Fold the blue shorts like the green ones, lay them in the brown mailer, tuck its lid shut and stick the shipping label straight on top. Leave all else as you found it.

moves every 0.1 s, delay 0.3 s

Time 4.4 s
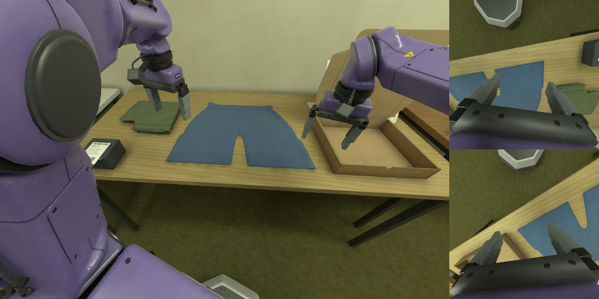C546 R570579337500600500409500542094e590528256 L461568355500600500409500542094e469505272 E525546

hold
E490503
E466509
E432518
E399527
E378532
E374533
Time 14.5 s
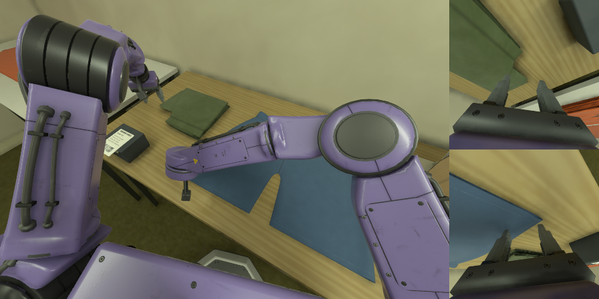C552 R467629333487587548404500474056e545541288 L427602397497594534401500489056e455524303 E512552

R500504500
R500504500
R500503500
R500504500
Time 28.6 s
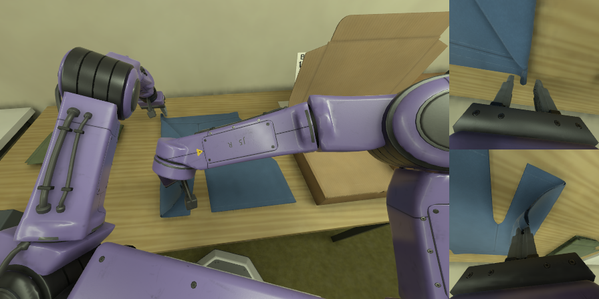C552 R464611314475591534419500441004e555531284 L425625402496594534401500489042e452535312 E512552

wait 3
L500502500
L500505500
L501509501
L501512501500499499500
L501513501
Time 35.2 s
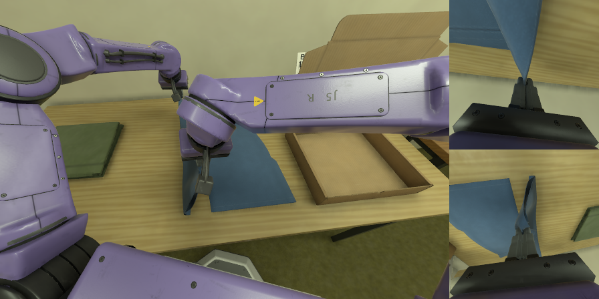C552 R489584310480595525403484484004e580522274 L457599405493587548400496494006e431525305 E512552

R536511500495513505500 L536506504504503504500e526506506
R536514500496512505500 L534507504503503504500
R535515500496512506500 L532509504503503504500
R534517501496511506500 L530510504503503504500
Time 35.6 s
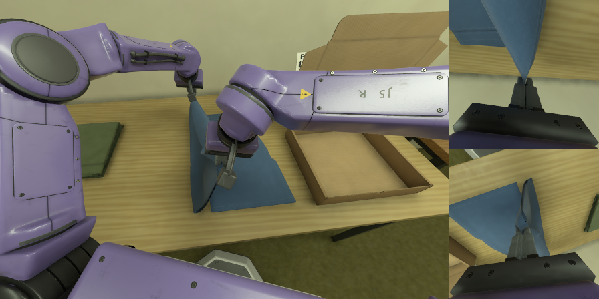C552 R502586310478595522403477503004e593525270 L471600407491584553400491498006e441526306 E512552

R533518501496511506500 L529511504503503504500
R533519501497511506500 L528512504503502504500
R531520501497511507500 L526513504503502504500
R530521501497510507500 L525515503503502504500
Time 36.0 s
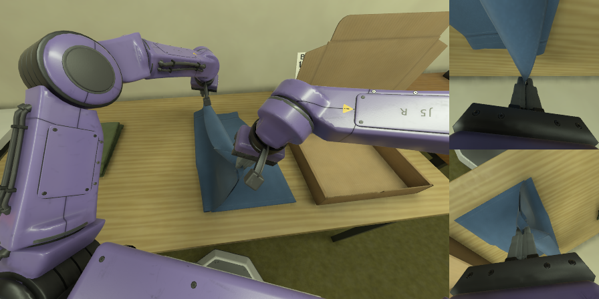C552 R515592311473594521406470518004e606531265 L483604408489582556401485502006e450530309 E512552

R529524501498509507500 L524517503503502504500
R528525501498509507500 L523519503503502504500
R526527501498509507500 L521521502502502503500e516520506
R524528502498508507500 L520522502502502503500e513522507
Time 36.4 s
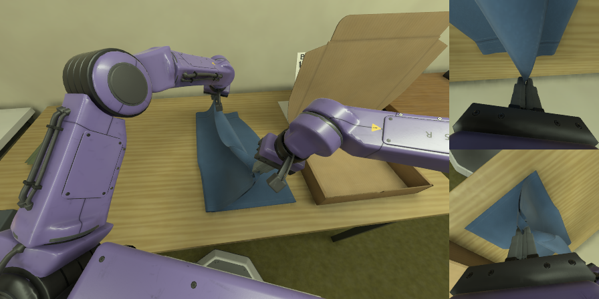C552 R526600311468592522413462531004e617539259 L492609410486579559402480503006e460535310 E512552

R522530502499508507500 L517524502502502503500
R520530502500507507500 L515525502502502503500
R517527500500506506500 L513522502502501503500
R513521500500504504500 L509516501
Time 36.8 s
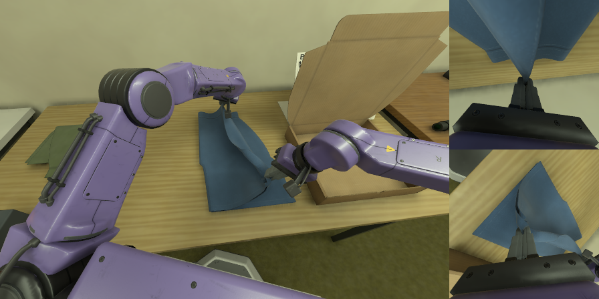C552 R535610312461589524420455540004e625549252 L500617411484577561403476505006e466543312 E512552

R507512500500503502500 L505509500
L501504500
hold
hold
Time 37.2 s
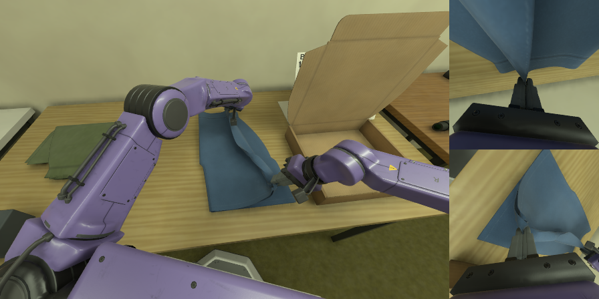C552 R540619312458587526426450545004e628555247 L503624411482576563404473506006e470549313 E512552

L500500500500500501500
hold
hold
L500499500
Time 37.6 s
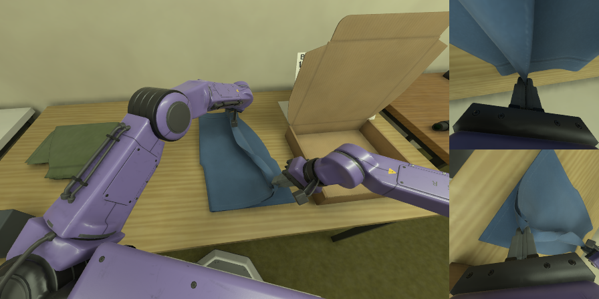C552 R541619312458587526426450545004e628555247 L504624411482576563404473506006e470550313 E512552

hold
hold
hold
hold
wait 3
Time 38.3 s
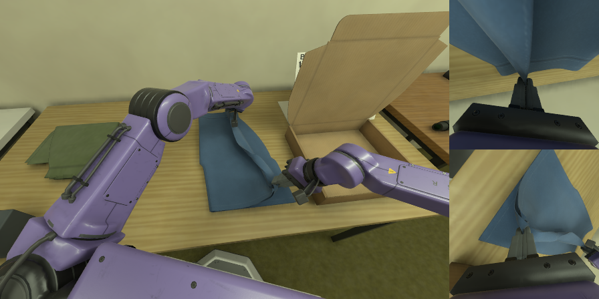C552 R541619312458587526426450545004e628555247 L504624411482576563404472506006e470550313 E512552

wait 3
R501503500 L500501500
R503506500 L501503500
R505511499 L503506500
R507514499 L504507501
R507517499 L505508501
R507517499500499501500 L504508501500500499500
R506514499 L504507500
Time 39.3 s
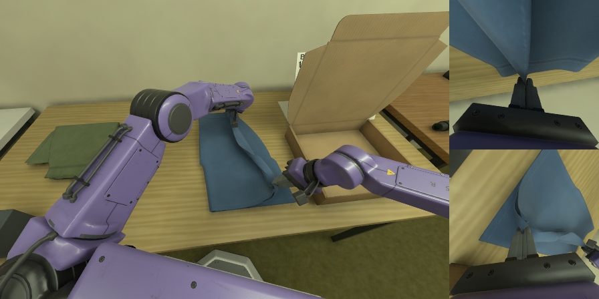C552 R542622312458587526426450545004e629557246 L504626411482576563404472506006e471552313 E512552

R505510499 L502505500
L502503500
R501502500
L500500500
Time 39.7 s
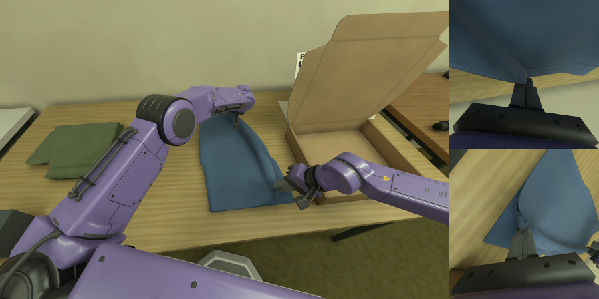C552 R544628312457586526426449545004e630559245 L506628411482576563404473506006e472554313 E512552

hold
hold
hold
hold
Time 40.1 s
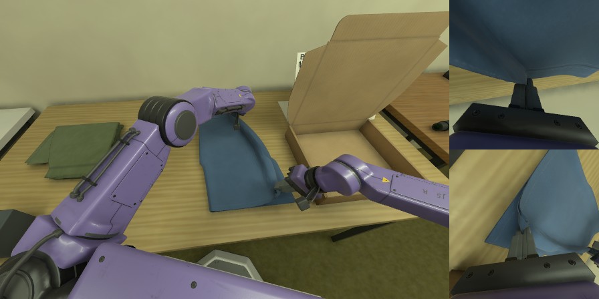C552 R545629312457586526426449545004e630559245 L506629412482576563404473506006e472555313 E512552

hold
L499500500
hold
hold
R500500499500500500522 L500500500500500500520
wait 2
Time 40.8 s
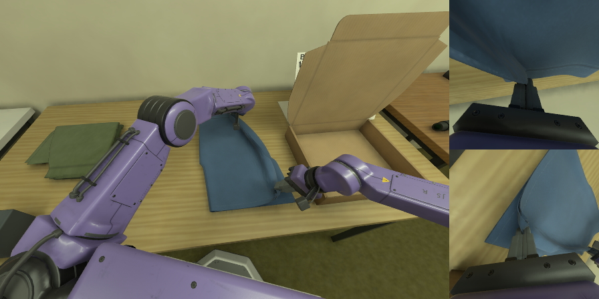C552 R545629312457586526426449545004e630559245 L506629412482576563404473506006e472555313 E512552

hold
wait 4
R503500498498501498500 L504499500
R507499495497501495500 L509498501500501499500
R513498492495500491500 L515497501500501497500
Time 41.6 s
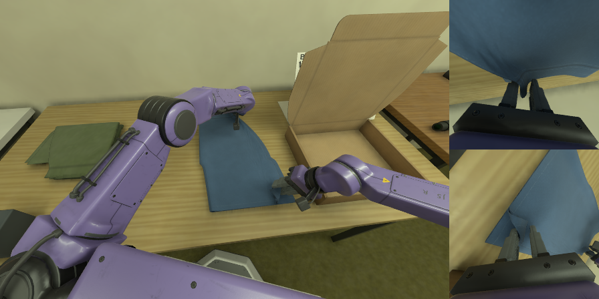C552 R545629312457586526426450545026e630559245 L506629412482576563404473506026e472555313 E512552

R517497488493499489500 L519495501500500496500
R520495487492497488500 L521494501500500495500
R520493486492496487500 L522492501500500494500
R516489489493494487500 L518488499499500494500
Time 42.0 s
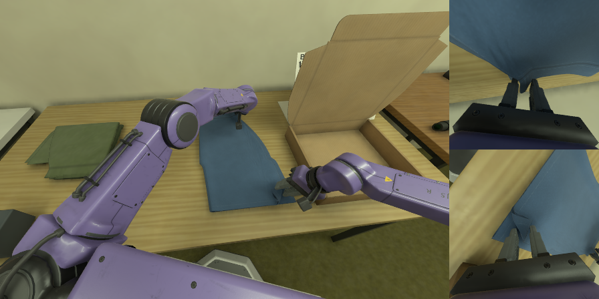C552 R549628309465591521422459547026e630557244 L511628412485576563403476506026e473557313 E512552

R511484492494492488500 L512484496498500494500
R506480496496492490500 L506480494498500495500
R503478499497492492500 L502480492497500495500
R501478501498493494500 L501479491496500496500
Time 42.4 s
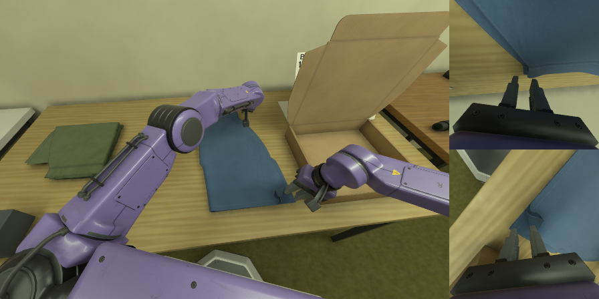C552 R555623305480597510413478543026e628552245 L518623411491578562402484506026e475558313 E512552

R499478502498494496500 L499479491495500497500
R498478503498495498500 L499480490495499498500
R498478503498495499500 L498482490495499498500
R498481503499496499500 L498484491496499498500
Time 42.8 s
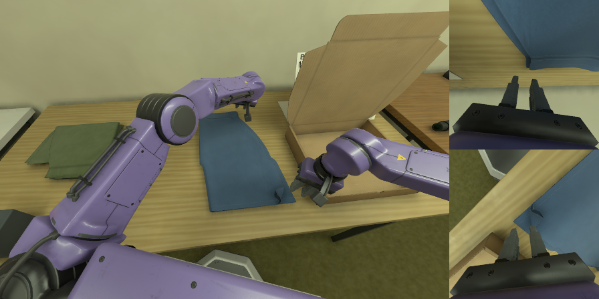C552 R556615305486599506408485536026e625546247 L518616408495582558401489507026e472550312 E512552

R499486503500497499500 L498488493497500499500
R499492502 L499493496
hold
hold
